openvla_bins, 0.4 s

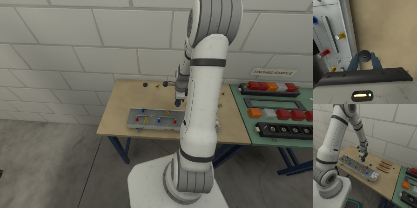R 135 -10 840, 0 62 78, 7 -78 62, 36. Base. Head -15 52. Camera 747, 0 -62 -78

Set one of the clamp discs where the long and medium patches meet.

126 163 81 128 128 128 0 128 128 128 128 128
